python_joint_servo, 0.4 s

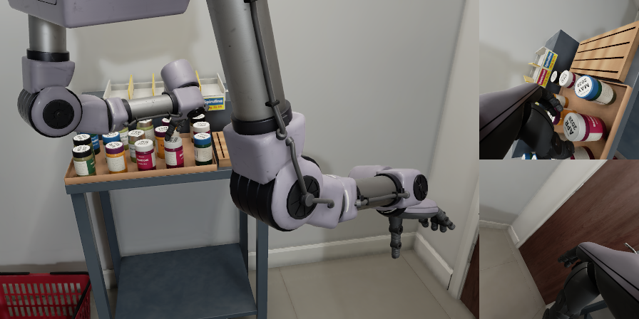R joints 3 6 72 165 28 -166, 513 -245 791, 18 -20 -96, 98 -6 20, 96, tips 15 -12 123, 26 105 124, 5 106 125, -16 106 122, -40 102 103. L joints -18 -1 103 -44 -72 41, 307 382 897, -27 33 -91, -76 -65 0, 55, tips 15 -12 124, 24 -82 126, 5 -82 126, -11 -40 66, -27 -38 60. Torso joints 610. Base. Camera -239 -592 1365, 56 69 -45, 77 -63 -2
right.servo_j([0.048, 0.105, 1.261, 2.872, 0.488, -2.906])
right.gripper.move(0.096)
right.move_thumb(0.015, -0.012, 0.123)
right.move_index(0.026, 0.105, 0.124)
right.move_middle(0.005, 0.106, 0.125)
right.move_ring(-0.016, 0.106, 0.122)
right.move_little(-0.040, 0.102, 0.103)
left.servo_j([-0.313, -0.026, 1.793, -0.773, -1.255, 0.707])
left.gripper.move(0.055)
left.move_thumb(0.015, -0.012, 0.124)
left.move_index(0.024, -0.082, 0.126)
left.move_middle(0.005, -0.082, 0.126)
left.move_ring(-0.011, -0.040, 0.066)
left.move_little(-0.027, -0.038, 0.060)
torso.move(0.610)
base.move(0.000, 0.000, 0.000)

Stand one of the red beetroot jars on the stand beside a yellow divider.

right.servo_j([0.053, 0.104, 1.256, 2.870, 0.489, -2.905])
left.servo_j([-0.308, -0.022, 1.753, -0.777, -1.230, 0.735])
left.gripper.move(0.054)
left.move_thumb(0.015, -0.013, 0.124)
left.move_index(0.024, -0.081, 0.126)
left.move_middle(0.005, -0.081, 0.126)
left.move_little(-0.027, -0.038, 0.059)
base.move(0.000, 0.000, -0.001)
